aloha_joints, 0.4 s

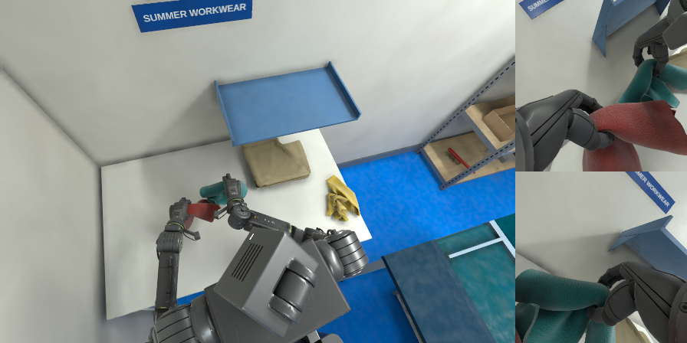R joints 12 13 -48 108 -44 -71 72, 516 -49 196, 55 -2 -83, 80 -25 54, 30, tips 13 18 104, 20 60 105, 5 61 105, -8 34 54, -18 33 49. L joints -4 22 -15 122 21 -50 9, 476 127 197, 33 -25 -91, -88 27 -39, 22, tips 13 -22 105, 20 -56 105, 5 -57 105, -8 -34 54, -18 -33 49. Torso joints 872. Base. Camera 57 79 1214, 40 -24 -88, -41 -91 6
[-0.076, 0.388, -0.258, 2.131, 0.365, -0.869, 0.161, 0.28, 0.013, -0.022, 0.105, 0.020, -0.056, 0.105, 0.005, -0.057, 0.105, -0.008, -0.034, 0.054, -0.018, -0.033, 0.049, 0.211, 0.218, -0.844, 1.877, -0.769, -1.236, 1.255, 0.38, 0.013, 0.018, 0.104, 0.020, 0.060, 0.105, 0.005, 0.061, 0.105, -0.008, 0.034, 0.054, -0.018, 0.033, 0.049, 0.872, 0.000, 0.000, 0.000]

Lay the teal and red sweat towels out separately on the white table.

[-0.088, 0.379, -0.252, 2.149, 0.345, -0.859, 0.167, 0.25, 0.013, -0.023, 0.105, 0.020, -0.056, 0.105, 0.005, -0.057, 0.105, -0.009, -0.034, 0.053, -0.017, -0.033, 0.049, 0.211, 0.226, -0.848, 1.890, -0.785, -1.235, 1.257, 0.37, 0.013, 0.018, 0.104, 0.020, 0.060, 0.105, 0.005, 0.061, 0.105, -0.008, 0.033, 0.054, -0.018, 0.033, 0.049, 0.872, 0.000, 0.000, 0.000]
